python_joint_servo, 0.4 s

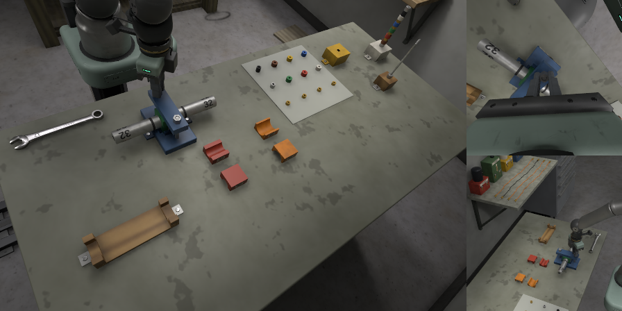R joints 0 1 3 131 0 48 136, 376 18 99, 0 0 -100, -73 68 0, 16. Torso joints 499. Camera 861 -184 631, -37 41 -83, 54 82 17
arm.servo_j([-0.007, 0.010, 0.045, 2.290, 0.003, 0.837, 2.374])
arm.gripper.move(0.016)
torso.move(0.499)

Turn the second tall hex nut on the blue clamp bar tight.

arm.servo_j([-0.007, 0.010, 0.045, 2.290, 0.003, 0.837, 2.391])
arm.gripper.move(0.027)
